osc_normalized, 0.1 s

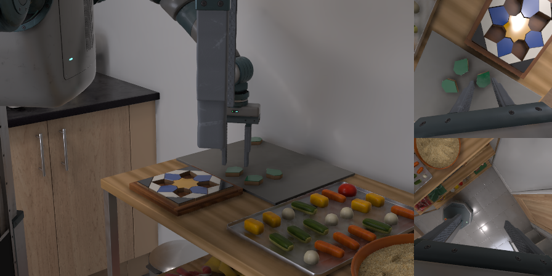R 404 -446 1332, 0 0 -100, 0 -100 0, 128. L 381 551 908, 1 0 -100, -100 9 -1, 51. Base. Camera 445 -994 1487, -9 94 -32, 100 10 1

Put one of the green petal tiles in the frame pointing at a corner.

[0.000, 0.000, 0.000, 0.000, 0.000, 0.000, -1.00, 0.004, -0.002, -0.021, 0.000, 0.000, 0.000, 0.20, 0.000, 0.000, 0.000]
